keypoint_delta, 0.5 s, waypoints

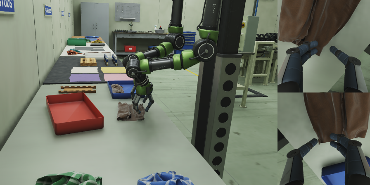R 24 454 1371, -3 100 -3, -100 -3 6, 32, tips 0 -25 146, 12 24 147, -12 24 146. L 38 453 1205, -4 100 2, 89 3 45, 31, tips 0 25 145, 12 -23 146, -12 -24 147. Base. Camera 1316, 1 29 96, 100 -4 0

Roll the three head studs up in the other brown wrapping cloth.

R505519496515497507506502508t500500500i500501500m500501500 L500520501517498499509503495t500500500i500500500m500500500 B500500500
